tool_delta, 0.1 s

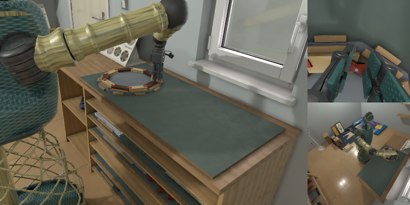R 49 548 1381, 0 100 0, -26 0 -97, 25. Base. Camera 625, 2 46 89, 100 -5 0

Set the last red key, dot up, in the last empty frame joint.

R498498500500500500475 B500500500
